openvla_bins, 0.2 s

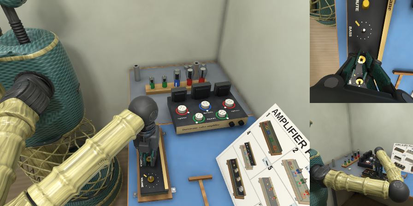R -21 198 728, 5 76 64, 99 4 -13, 18. Base. Camera 685, -5 -76 -64

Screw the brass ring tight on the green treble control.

128 128 128 130 128 128 64 128 128 128
